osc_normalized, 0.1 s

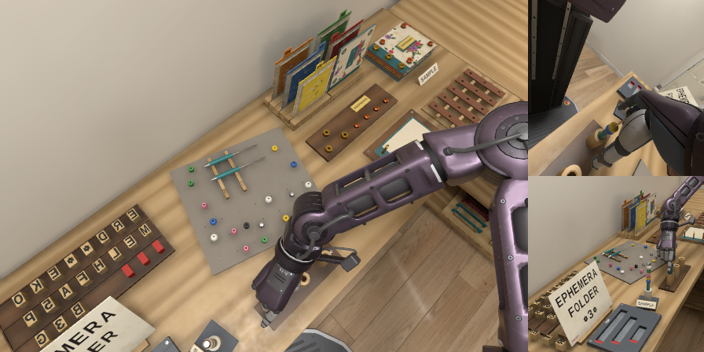R 308 4 93, -9 -2 -100, -52 86 3, 57, tips 14 -8 104, 13 87 105, 6 37 62, -8 33 55, -18 34 48. Camera 269 70 737, 39 -18 -90, -37 -93 3

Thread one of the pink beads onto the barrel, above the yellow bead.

[0.000, 0.000, 0.000, 0.000, 0.000, 0.000, -0.50, 0.000, 0.000, 0.000, 0.000, 0.000, 0.000, 0.000, 0.000, 0.000, 0.000, 0.000, 0.000, 0.002, -0.003, 0.010]
